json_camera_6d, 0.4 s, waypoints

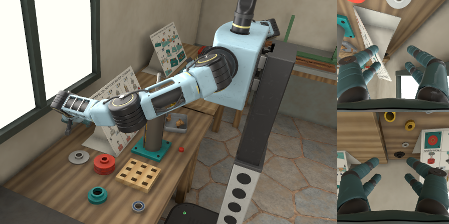R 67 -198 1713, -67 45 60, -40 45 -79, 50, tips 19 -33 131, 19 33 131, -19 33 131, -19 -33 131. L -363 32 1258, -2 29 96, -99 -13 1, 52, tips 19 34 131, 19 -34 131, -19 -33 131, -19 34 131. Base. Camera 954, 11 -84 -53
{"right": {"position": [0.067, -0.198, 1.713], "rotation": [0.627, 0.770, 0.120, -0.405, 0.453, -0.795], "gripper": 0.050, "thumb": [0.019, -0.033, 0.131], "index": [0.019, 0.033, 0.131], "middle": [-0.019, 0.033, 0.131], "ring": [-0.019, -0.033, 0.131]}, "left": {"position": [-0.363, 0.032, 1.258], "rotation": [-0.131, 0.949, -0.288, -0.991, -0.132, 0.015], "gripper": 0.052, "thumb": [0.019, 0.034, 0.131], "index": [0.019, -0.034, 0.131], "middle": [-0.019, -0.033, 0.131], "ring": [-0.019, 0.034, 0.131]}, "base": [0.000, 0.000, 0.000]}

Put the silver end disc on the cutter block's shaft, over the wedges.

{"right": {"position": [0.055, -0.121, 1.774], "rotation": [0.550, 0.832, 0.080, -0.510, 0.410, -0.756], "gripper": 0.050, "thumb": [0.019, -0.033, 0.131], "index": [0.019, 0.033, 0.131], "middle": [-0.019, 0.033, 0.131], "ring": [-0.019, -0.033, 0.131]}, "left": {"position": [-0.391, 0.124, 1.311], "rotation": [-0.091, 0.961, -0.261, -0.994, -0.104, -0.036], "gripper": 0.052, "thumb": [0.019, 0.034, 0.131], "index": [0.019, -0.034, 0.131], "middle": [-0.019, -0.033, 0.131], "ring": [-0.019, 0.034, 0.131]}, "base": [0.000, 0.000, 0.000]}
